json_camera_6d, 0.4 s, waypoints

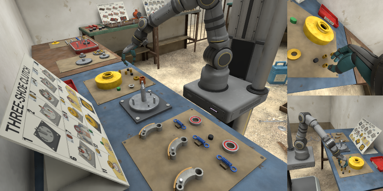R -77 -182 942, 8 84 54, -100 8 4, 20, tips 13 23 104, 20 56 105, 5 55 105. Base. Camera 405, -8 -84 -54
{"arm": {"position": [-0.077, -0.182, 0.942], "rotation": [0.010, 0.536, -0.844, -0.996, 0.077, 0.036], "gripper": 0.020, "thumb": [0.013, 0.023, 0.104], "index": [0.020, 0.056, 0.105], "middle": [0.005, 0.055, 0.105]}, "base": [0.000, 0.000, 0.000]}

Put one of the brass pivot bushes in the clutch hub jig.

{"arm": {"position": [-0.078, -0.179, 0.944], "rotation": [0.008, 0.538, -0.843, -0.997, 0.072, 0.037], "gripper": 0.022, "thumb": [0.013, 0.022, 0.104], "index": [0.020, 0.057, 0.105], "middle": [0.005, 0.057, 0.106]}, "base": [0.000, 0.000, 0.000]}
